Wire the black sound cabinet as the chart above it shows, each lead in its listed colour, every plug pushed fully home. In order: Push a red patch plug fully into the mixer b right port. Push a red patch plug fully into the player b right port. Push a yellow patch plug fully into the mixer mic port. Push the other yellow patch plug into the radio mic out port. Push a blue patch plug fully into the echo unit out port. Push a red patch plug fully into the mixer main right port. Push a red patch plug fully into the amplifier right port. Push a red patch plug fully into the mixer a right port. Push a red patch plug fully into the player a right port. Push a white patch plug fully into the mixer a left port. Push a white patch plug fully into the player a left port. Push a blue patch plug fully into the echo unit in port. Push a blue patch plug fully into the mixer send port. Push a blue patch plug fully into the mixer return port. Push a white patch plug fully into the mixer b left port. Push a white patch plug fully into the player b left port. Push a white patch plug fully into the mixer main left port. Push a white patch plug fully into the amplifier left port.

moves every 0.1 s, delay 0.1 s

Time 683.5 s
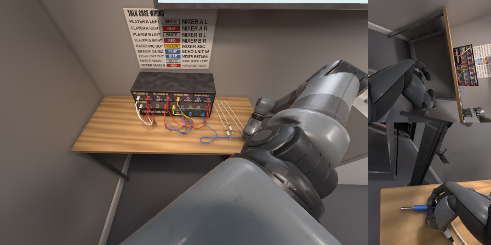C552 R603665343516597484428500430000t517536607i524552609m506544571r487541563e599550320 L471679219565480573558451435012t517474608i526434609m506456575r487460567e462596143 E465552

hold
Rm500500497r500500497
R500501500
Rm500500497r500501497
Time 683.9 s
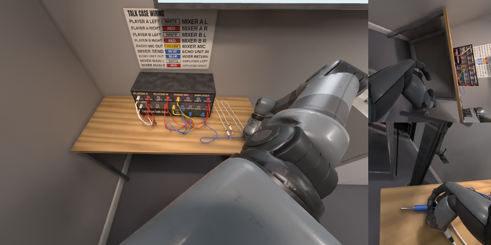C552 R603665343516597484428500430000t517537607i524552609m506544567r487541560e599550320 L471679219565480573558451435012t517474608i526434609m506456575r487460567e462596143 E465552

hold
hold
Rm500501499r500501498
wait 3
R500487500
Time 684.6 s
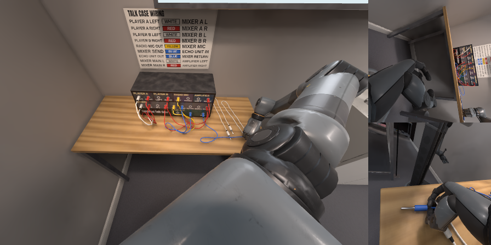C552 R603665343516597484428500430000t517537607i524552609m506544564r486543557e600550320 L471679219565480573558451435012t517474608i526434609m506456575r487460567e462596143 E465552

R498473500500499500500
R490460502500492500500
R479455503500484500500
R470453504500480500500
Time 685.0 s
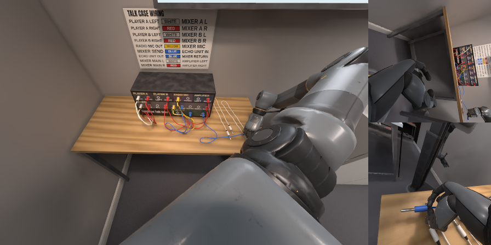C552 R600652344517598486434500425000t516537607i524552609m506544564r486543557e601542317 L471679219565480573558451435012t517474608i526434609m506456575r487460567e462596143 E465552

R464453506499479500500
R462455507499478500500
R460456507499477500500
R458458506499477499500
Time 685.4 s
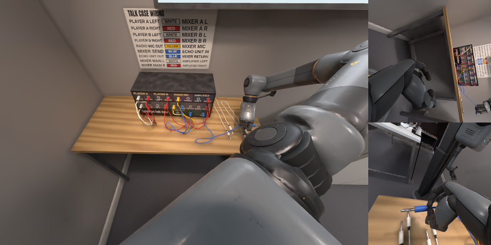C552 R585632346520598492462500408000t516537607i524552609m506544564r486543557e601532312 L471679219565480573558451435012t517474608i526434609m506456575r487460567e462596143 E465552

R457460506499478499500
R454462507499478500500
R453465507500478500500
R450470506503479501500
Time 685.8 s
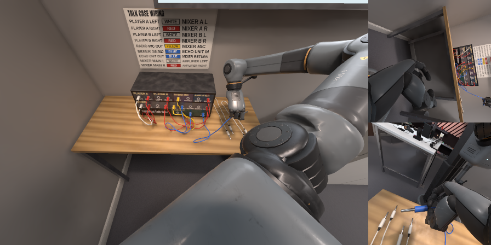C552 R563614350522598500499501400000t516537607i524552609m506544564r486543557e599532316 L471679219565480573558451435012t517474608i526434609m506456575r487460567e462596143 E465552

R449475505507480503500
R448482503511481505500
R448488502513482507500
R447494502514482509500
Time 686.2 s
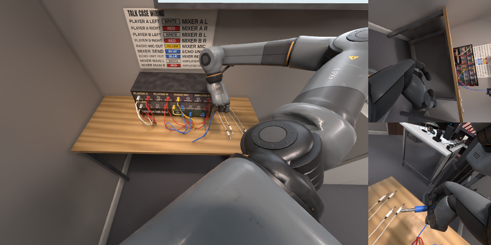C552 R543606352515597517524514404000t516537607i524552609m506544564r486543557e596534320 L471679219565480573558451435012t517474608i526434609m506456575r487460567e462596143 E465552

R447500503513481511500
R449509504512481512500e486505515
R454518504511482513500
R465530505511481514500
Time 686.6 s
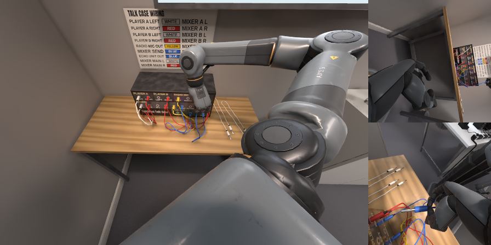C552 R520608354492593537545536418000t516537607i524552609m506544564r486543557e589537327 L471679219565480573558451435012t517474608i526434609m506456575r487460567e462596143 E465552

R479542505510481515500
R492549506508481515500
R501550507507482515500
R504544507505484513500
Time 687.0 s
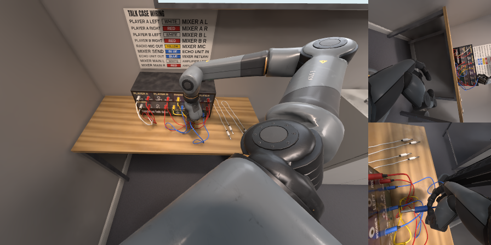C552 R511628357458581541555559441000t516537607i524552608m506545564r486543557e590541328 L471679219565480573558451435012t517474608i526434609m506456575r487460567e462596143 E465552

R504538508504486511500
R503531508503491508500
R503525507501496504500
R503515504500498501500
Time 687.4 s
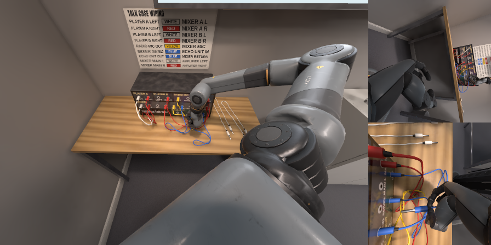C552 R511640359444574538555567451000t516537607i524552608m506545564r486543557e592544327 L471679219565480573558451435012t517474608i526434609m506456575r487460567e462596143 E465552

hold
hold
hold
R500500504499502500500
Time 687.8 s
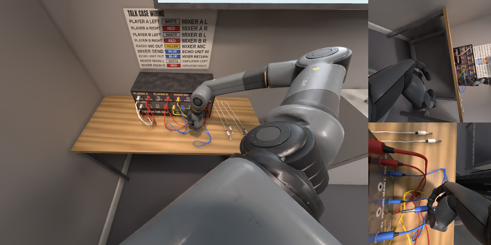C552 R511642360443573537556568452000t516537607i524552608m506545564r486543557e591545327 L471679219565480573558451435012t517474608i526434609m506456575r487460567e462596143 E465552

R499500510497503501500
R499501513496503501500
R500501513495502500500
R501501512497502500500
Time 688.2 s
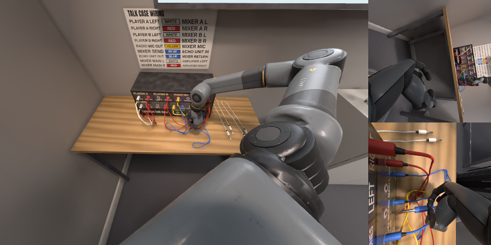C552 R511643364444575536553566447000t516537607i524552608m506545564r486543557e590547328 L471679219565480573558451435012t517474608i526434609m506456575r487460567e462596143 E465552

R500500512
R500500510499501500500
R500500510
R500500509
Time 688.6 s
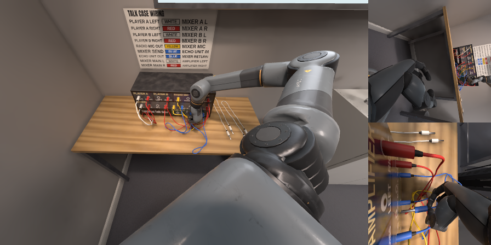C552 R511643369445576535553564444000t516537607i524552609m506545564r486543557e589548330 L471679219565480573558451435012t517474608i526434609m506456575r487460567e462596143 E465552

R500499507
R501499505501500500500
R501498506502501500500
R501499506
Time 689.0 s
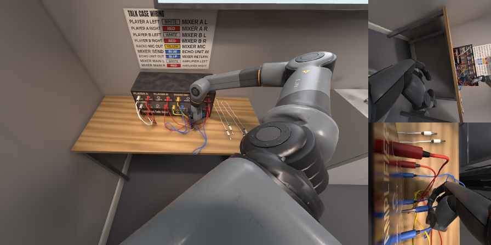C552 R511643371445576535552564444000t515537607i524552609m506545564r486543557e588549331 L471679219565480573558451435012t517474608i526434609m506456575r487460567e462596144 E465552

hold
hold
R501500501
R500500496
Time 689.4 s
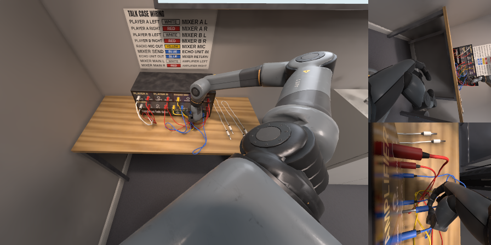C552 R511643371445575536552565444000t515538607i524552609m506545564r486543557e589549330 L471679219565480573558451435012t517474608i526434609m506456575r487460567e462596144 E465552

R500500493
R500500491
R500500493
R500500494
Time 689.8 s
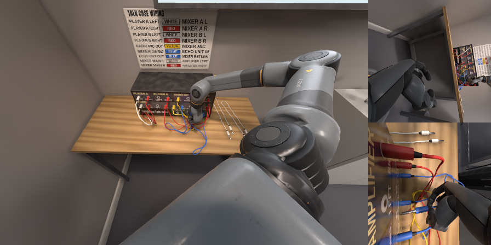C552 R511643368445575536552565444000t515538607i524552609m506545564r486543557e589548329 L471679219565480573558451435012t517474608i526434609m506456575r487460567e462596143 E465552

hold
hold
hold
R499498501498501500500
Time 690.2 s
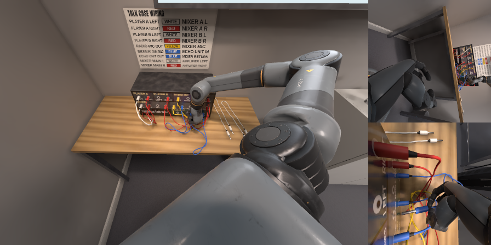C552 R511643367445575536552565444000t515538607i524552609m506545564r486543557e590548329 L471679219565480573558451435012t517474608i526434609m506456575r487460567e462596143 E465552

R499497503496502500500
R499496504496502500500
R498497504497502500500
R499498503498502500500
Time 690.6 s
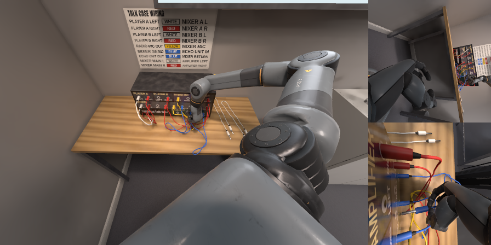C552 R511642368446577534551562440000t515538607i524552609m506545564r486543557e589548330 L471679219565480573558451435012t517474608i526434609m506456575r487460567e462596143 E465552

hold
hold
hold
R500500502
R500500504
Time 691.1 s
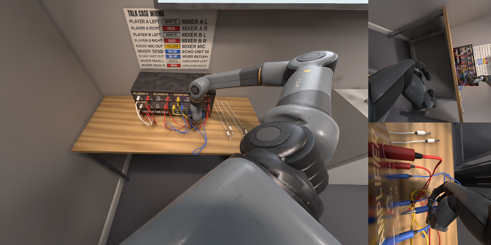C552 R511641369446577533550561439000t515538607i524552609m506545564r486543557e588549330 L471679219565480573558451435012t517474608i526434609m506456575r487460567e462596143 E465552

R500499505
R500499505
R500500504
R500500503
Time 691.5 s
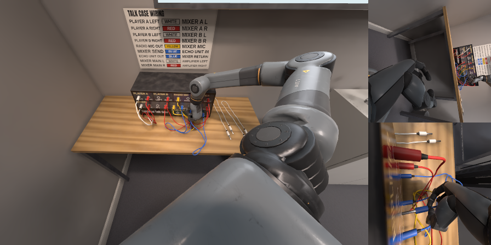C552 R511641371446578533550561439000t515538607i524552609m506545564r486543557e588549330 L471679219565480573558451435012t517474608i526434609m506456575r487460567e462596143 E465552

R500500502501500500500
R500500502
R500500502501501500500
hold
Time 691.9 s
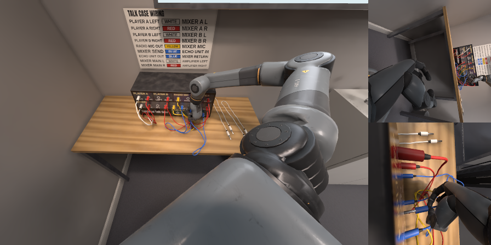C552 R511641372446577534550562439000t515538607i524552609m506545564r486543557e588549331 L471679219565480573558451435012t517474608i526434609m506456575r487460567e462596143 E465552

hold
hold
R500499502
R500499506
R500500510
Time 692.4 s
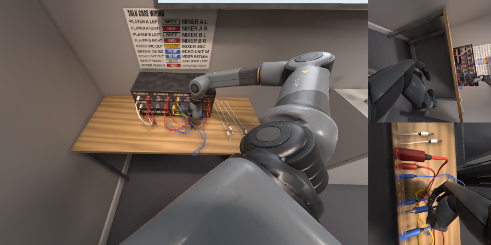C552 R511641373447577535550562439000t515538607i524552609m506545564r486543557e587550331 L471679219565480573558451435012t517474608i526434609m506456575r487460567e462596143 E465552

R500500512
R501500513
R500500510
R500499511
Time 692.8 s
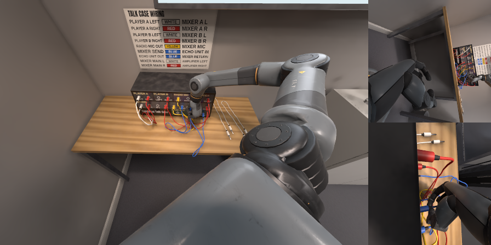C552 R511642376447577534550561439000t514538606i524552609m506545564r486543557e587551332 L471679219565480573558451435012t517474608i526434609m506456575r487460567e462596144 E465552

R500500512
R501500513501500500500
R501500513
R500500511
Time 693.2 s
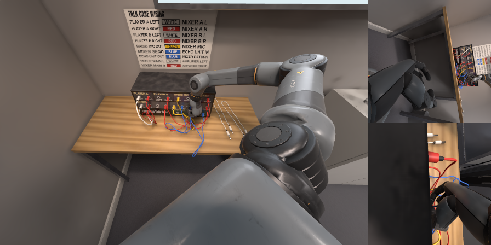C552 R511641379447577535550562439000t514540605i524553609m506545564r486543557e586551333 L471679219565480573558451435012t517474608i526434609m506456575r487460567e462596144 E465552

R500500508
R500500508
R500500510
R500500511501501500500
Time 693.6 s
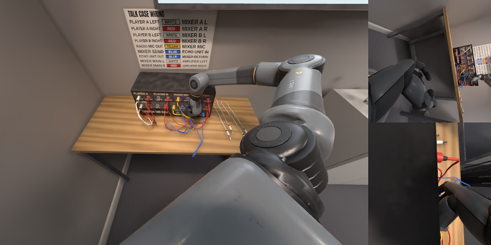C552 R511642380447577535550562439000t514540605i524553609m506545564r486543557e585552333 L471679220565480573558451435012t517474608i526434609m506456575r487460567e462596144 E465552

R501500512
R501500512
R501500513
hold
R501500514502501501500
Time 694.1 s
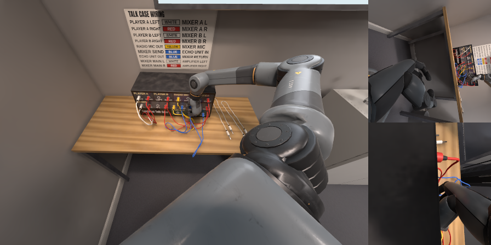C552 R511642381447577535549562439000t514541605i525554609m506545564r486543557e585552334 L471679220565480573558451435012t517474608i526434609m506456575r487460567e462596145 E465552

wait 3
R501500514501500500500
hold
hold
R501502500t505505498i499489494
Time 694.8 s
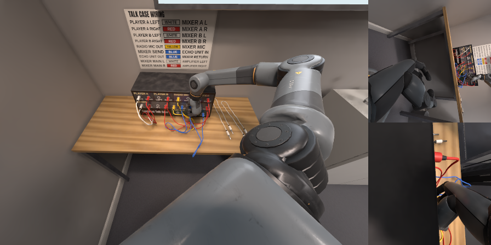C552 R511641381447577537549563439000t514541605i525554609m506545564r486543557e585552334 L471679220565480573558451435012t517474608i526434609m506456575r487460567e462596145 E465552

R501502498t504497501i500498497m500499504r500498504
Rt502489502i501509499m500499509r500500506
R501500500t502487503i501513500m500501508r500498509
Rt502486504i501513501m500501508
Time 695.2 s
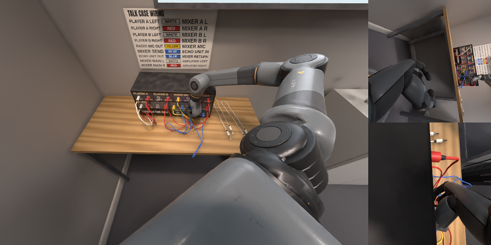C552 R511642379447576537548563439000t515536606i525557608m506543570r487542561e586551332 L471679219565480573558451435012t517474608i526434609m506456575r487460567e462596143 E465552

R502499500t503489503i500507501m500501506
R507491495t502497500i500502500m500500506r500499502
R513482488500502499500t501501499
R514477478500509497500i500499500m500499500
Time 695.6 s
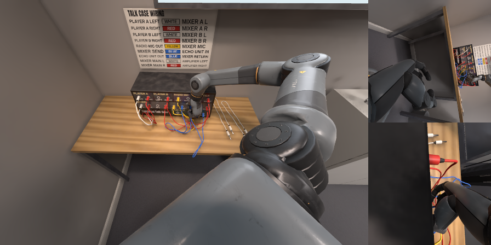C552 R513639377448576537548563439015t518524609i526567609m506544577r487540567e589547329 L471679219565480573558451435012t517474608i526434609m506456575r487460567e462596143 E465552

R511477470499517494500m500500498
R508477468498523491500m500500497
R505476471496526490500
R503470478495527490500
